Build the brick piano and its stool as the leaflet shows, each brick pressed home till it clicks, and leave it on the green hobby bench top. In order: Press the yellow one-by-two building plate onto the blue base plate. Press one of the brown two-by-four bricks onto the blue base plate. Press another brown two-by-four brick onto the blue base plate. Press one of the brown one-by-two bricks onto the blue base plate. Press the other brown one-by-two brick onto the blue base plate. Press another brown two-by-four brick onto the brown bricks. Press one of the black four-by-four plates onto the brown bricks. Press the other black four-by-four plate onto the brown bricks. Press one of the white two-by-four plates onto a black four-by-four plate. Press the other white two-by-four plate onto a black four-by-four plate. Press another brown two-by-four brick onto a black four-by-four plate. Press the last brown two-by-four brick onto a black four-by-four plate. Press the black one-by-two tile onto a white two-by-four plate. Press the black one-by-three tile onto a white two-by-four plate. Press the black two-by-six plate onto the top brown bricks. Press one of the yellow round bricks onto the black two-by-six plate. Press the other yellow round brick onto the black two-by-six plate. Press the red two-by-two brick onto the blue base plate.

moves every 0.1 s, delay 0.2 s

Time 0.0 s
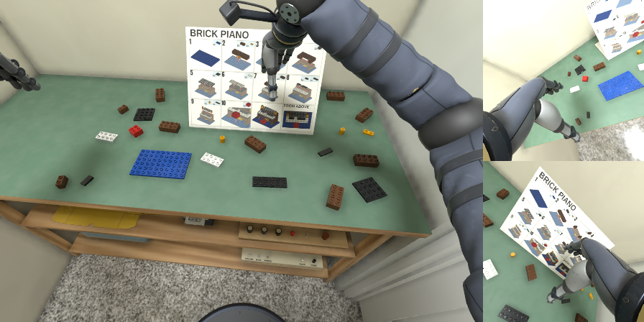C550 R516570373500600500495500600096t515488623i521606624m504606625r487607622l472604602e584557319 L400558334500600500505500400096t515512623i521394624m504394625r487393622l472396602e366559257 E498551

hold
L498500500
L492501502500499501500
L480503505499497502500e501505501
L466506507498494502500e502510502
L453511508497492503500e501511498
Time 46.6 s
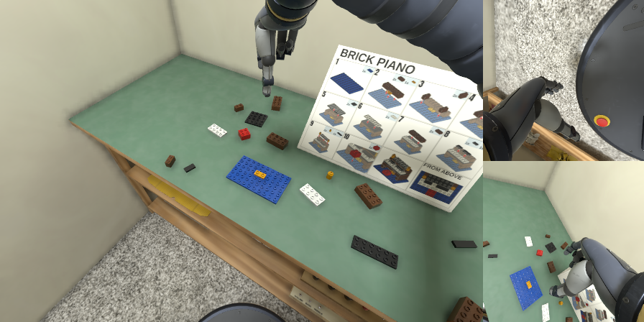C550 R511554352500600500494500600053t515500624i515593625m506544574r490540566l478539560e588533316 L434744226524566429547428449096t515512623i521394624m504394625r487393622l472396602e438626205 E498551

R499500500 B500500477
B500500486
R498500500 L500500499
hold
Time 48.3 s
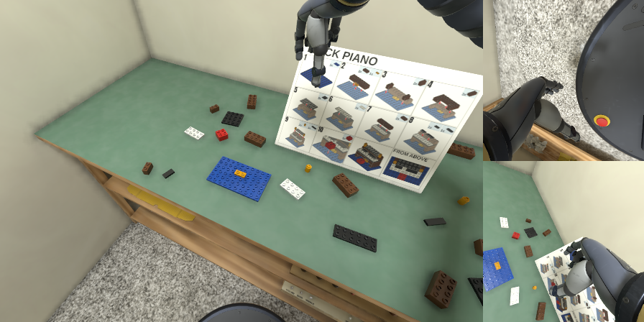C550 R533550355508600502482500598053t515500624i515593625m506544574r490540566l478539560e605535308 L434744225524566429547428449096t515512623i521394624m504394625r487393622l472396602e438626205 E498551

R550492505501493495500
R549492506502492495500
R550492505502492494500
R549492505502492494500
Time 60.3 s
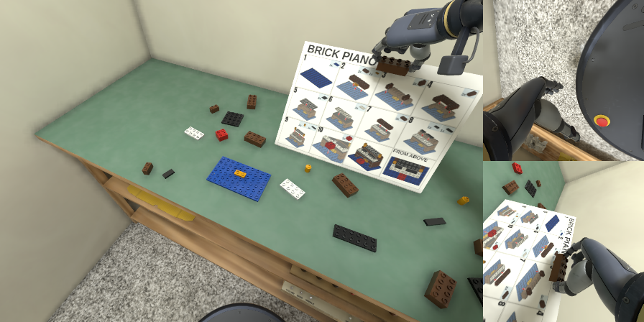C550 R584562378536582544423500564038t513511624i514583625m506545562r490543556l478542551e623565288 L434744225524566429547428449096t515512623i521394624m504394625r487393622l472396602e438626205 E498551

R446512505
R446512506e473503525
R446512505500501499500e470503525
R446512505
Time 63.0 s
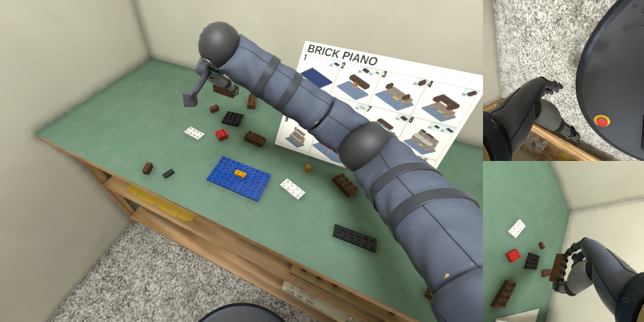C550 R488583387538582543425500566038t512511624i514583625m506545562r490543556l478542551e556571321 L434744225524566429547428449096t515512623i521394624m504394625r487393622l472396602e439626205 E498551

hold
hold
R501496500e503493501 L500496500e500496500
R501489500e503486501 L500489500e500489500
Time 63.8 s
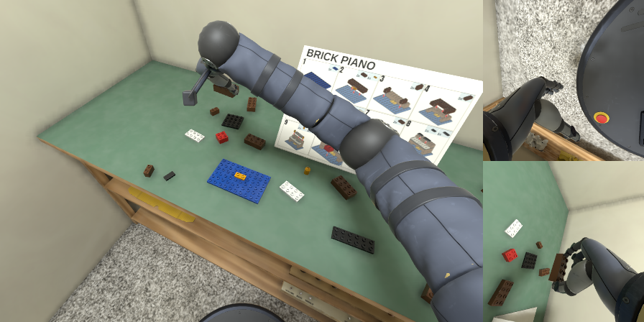C550 R488582387538582543426500567038t514511625i514583625m506545562r490543556l478542551e556570321 L434743225524566429547428449096t515512623i521394624m504394625r487393622l472396602e438626205 E498551

R500478500e500479500 L500478500e500479500
R500480500e501480500 L500480499e500479501
R500479500e501479500 L500479499e500479500
R500480500e501480500 L500480500e500479501
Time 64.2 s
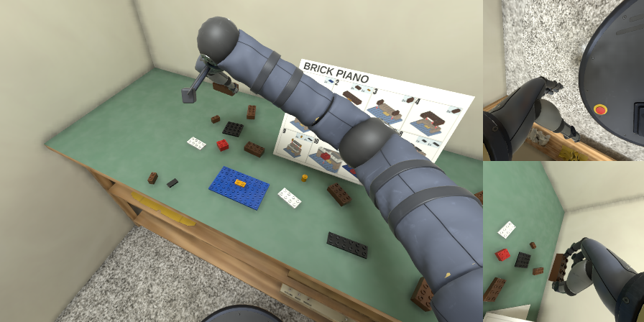C550 R488581387538582543426500567038t514511625i514583625m506545562r490543556l478542551e556569321 L434742226524566429547428449096t515512623i521394624m504394625r487393622l472396602e438625203 E498551

R500480500e501480500 L500480500e500479501
R500480500e501480500 L500480500e500480501
R500483500e501482499 L500483500e500481503
R500490500e502487499 L500490500e500486506
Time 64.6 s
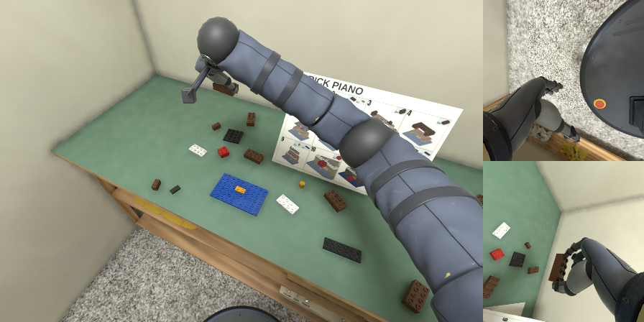C550 R488581387538582543426500567038t514511625i514583625m506545562r490543556l478542551e556569321 L434742225524566429547428449096t515512623i521394624m504394625r487393622l472396602e439625203 E498551

Re501495499
hold
R500499500
hold
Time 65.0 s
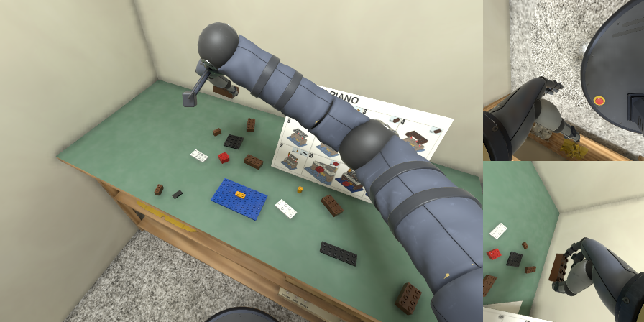C550 R488583387538582543426500567038t514511625i514583625m506545562r490543556l478542551e556571321 L434744226524566429547428449096t515512623i521394624m504394625r487393622l472396602e438626206 E498551

hold
L500499500 B500500503
B500500515
B500500534
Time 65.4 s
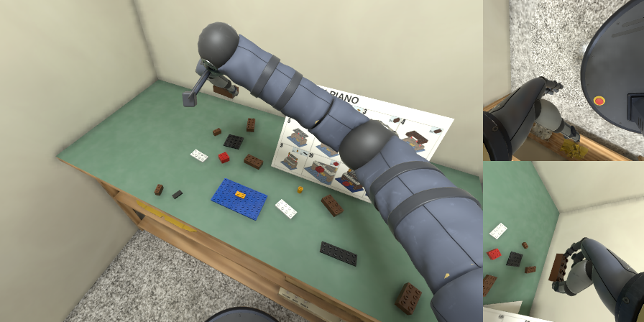C550 R488583387538582543426500567038t514511625i514583625m506545562r490543556l478542551e556570321 L434744225524566429547428449096t515512623i521394624m504394625r487393622l472396602e439626205 E498551

R498500499 L500500499 B500500551
R497500499 B500500560
B500500563
R500499500 L500500500 B500500559
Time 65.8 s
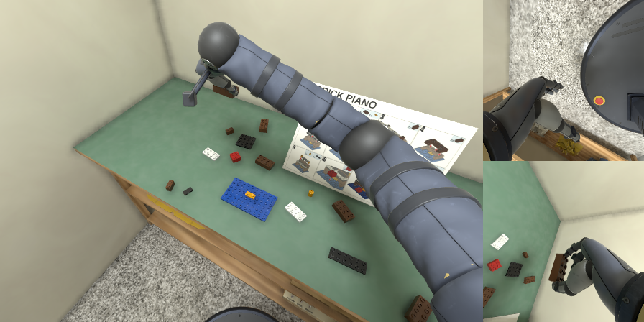C550 R488583387538582543426500567038t514511625i514583625m506545562r490543556l478542551e553570322 L434744225524566429547428449096t515512623i521394624m504394625r487393622l472396602e438626204 E498551

B500500548
B500500532
B500500514
R503500500
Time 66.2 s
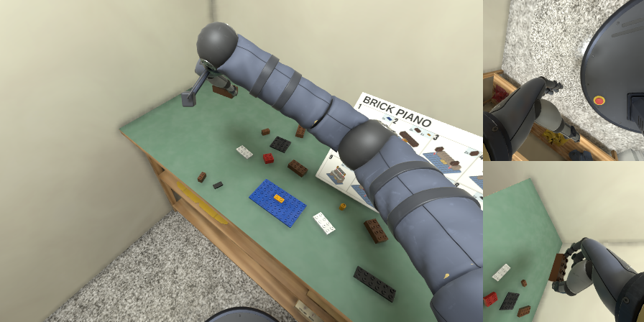C550 R488583387538582543426500567038t514511625i514583625m506545562r490543556l478542551e556570321 L434744225524566429547428449096t515512623i521394624m504394625r487393622l472396602e439626205 E498551

hold
hold
hold
hold
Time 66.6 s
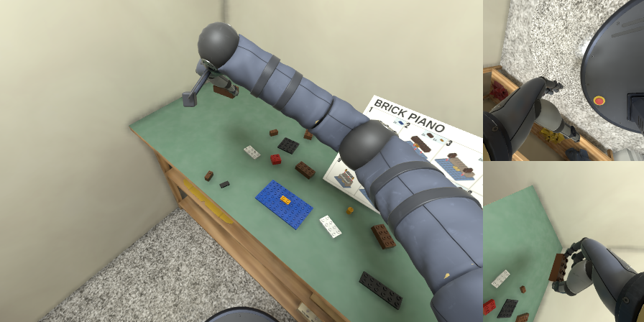C550 R488583387538582543426500567038t514511625i514583625m506545562r490543556l478542551e556570321 L434744225524566429547428449096t515512623i521394624m504394625r487393622l472396602e438626205 E498551

R500504500
R501510500
R501520500
R500530500
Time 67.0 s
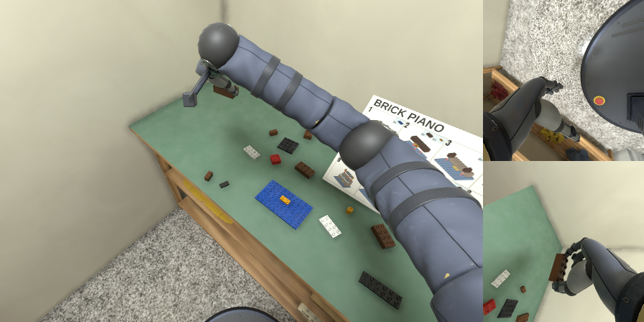C550 R488583387538582543426500567038t514511625i514583625m506545562r490543556l478542551e557571321 L434744225524566429547428449096t515512623i521394624m504394625r487393622l472396602e439626205 E498551

R499540500
R499546500
R500550500
R500551500
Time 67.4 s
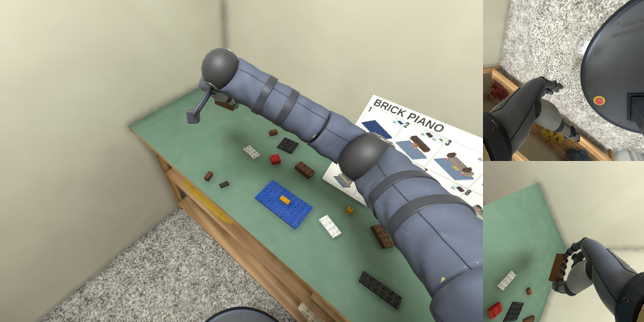C550 R488596387538582543426500567038t514511625i514583625m506545562r490543556l478542551e557577319 L434744225524566429547428449096t515512623i521394624m504394625r487393622l472396602e439626205 E498551

R500551499
R500551499e501519490
R500551499
R500550500
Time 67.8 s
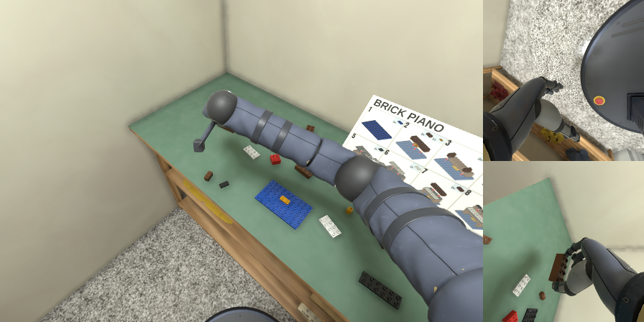C550 R488617387539582543426500567038t514511625i514583625m506545562r490543556l478542551e558588314 L434744225524566429547428449096t515512623i521394624m504394625r487393622l472396602e438626205 E498551

R499546500
R499540500
R500532499
R501526499
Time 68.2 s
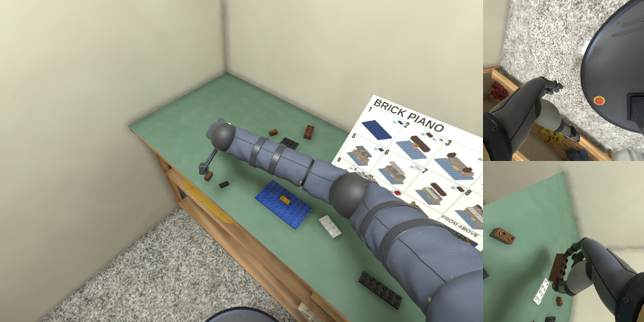C550 R488639387539582543426500567038t514511625i514583625m506545562r490543556l478542551e556595310 L434744225524566429547428449096t515512623i521394624m504394625r487393622l472396602e438626205 E498551

R500516500
R499509500
R500504500
R500502500
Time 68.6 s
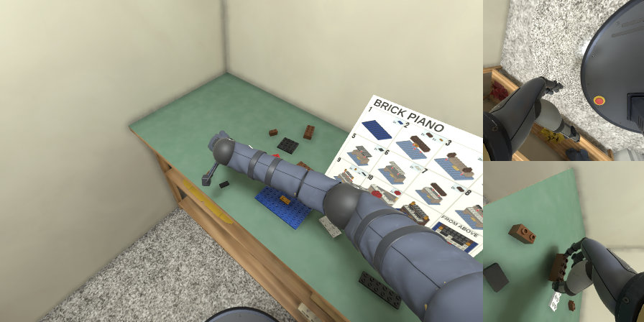C550 R488650387539582543426500567038t514511625i514583625m506545562r490543556l478542551e554599307 L434744225524566429547428449096t515512623i521394624m504394625r487393622l472396602e439626205 E498551

hold
hold
hold
hold
hold
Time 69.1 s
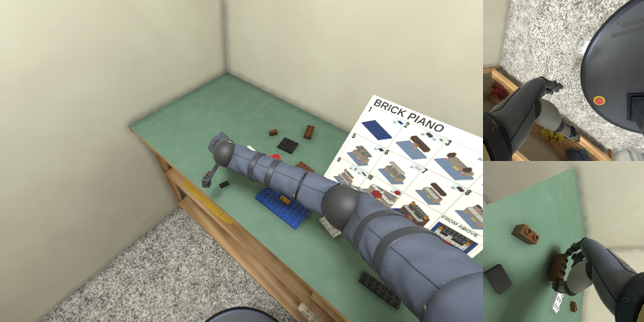C550 R488651387538582543426500567038t514511625i514583625m506545562r490543556l478542551e554600307 L434744225524566429547428449096t515512623i521394624m504394625r487393622l472396602e439626205 E498551

hold
R499500500
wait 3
R501502500
R502504500
R502504499
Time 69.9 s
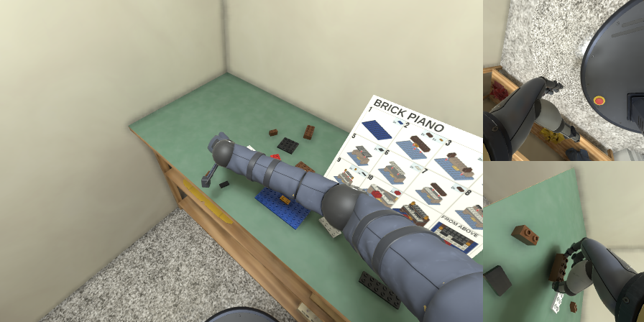C550 R487651387538582543426500567038t514511625i514583625m506545562r490543556l478542551e553599307 L434744225524566429547428449096t515512623i521394624m504394625r487393622l472396602e439626205 E498551

R501503499
R500502500
R500502500t502532493i505467493
Rt501511499i502488499
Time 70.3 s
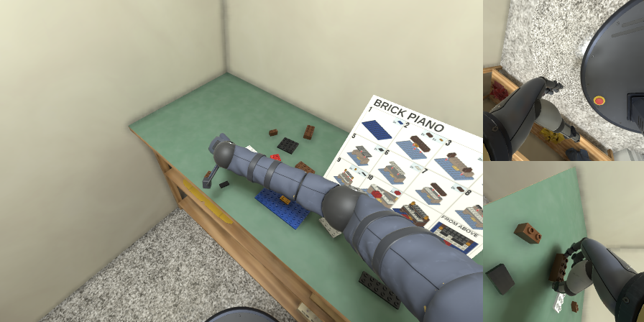C550 R488653387538582543426500567038t514511625i514583625m506545562r490543556l478542551e554600306 L434744225524566429547428449096t515512623i521394624m504394625r487393622l472396602e438626205 E498551

Rt500499500i499501500
Rt500498500i498502500
Rt500498500i499503500
Rt500497500i500504500
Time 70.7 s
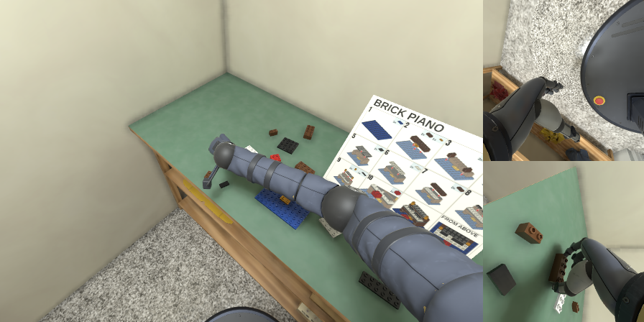C550 R488653387538582543426500567041t514509624i515584625m506545562r490543556l478542551e553600306 L434744225524566429547428449096t515512623i521394624m504394625r487393622l472396602e439626205 E498551

Rt501489500i501511500m500499505r500498504l501498502
Rt501491500i501508500m500499506r500499503l501497503
Rt501495500i501503500m500500507r500498506l500498505
Rt501500500m500500506r500500504
